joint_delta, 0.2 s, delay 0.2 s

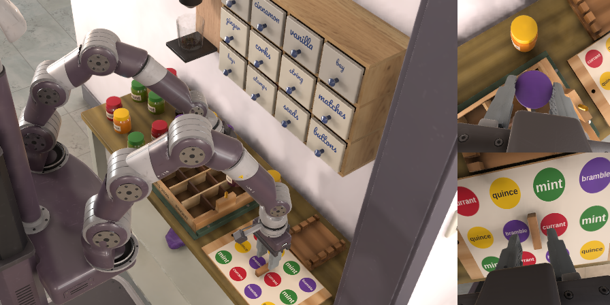R joints 31 22 19 101 1 38 -32, 391 -388 58, 1 1 -100, 0 -100 -1, 36. L joints -35 21 19 93 13 17 -19, 479 -126 126, 38 -35 -86, -68 -73 0, 47. Torso joints 547. Base. Camera -298 -1073 1357, 45 56 -70, 81 -59 4

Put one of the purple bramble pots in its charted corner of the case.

L493496505499521502470490 B500500500
